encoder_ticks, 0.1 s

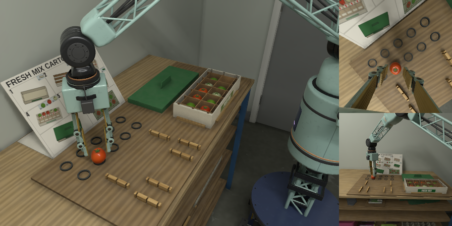R joints -47 55 70 0 55 92, 694 704 84, 0 0 -100, -72 -70 0, 58. Torso joints 147. Base. Camera 161 1184 695, 39 -72 -58, -88 -48 1
1517,2669,2848,2048,2673,3100,58,147,0,0,2048

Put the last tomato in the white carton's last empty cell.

1516,2674,2852,2048,2664,3100,58,147,0,0,2048
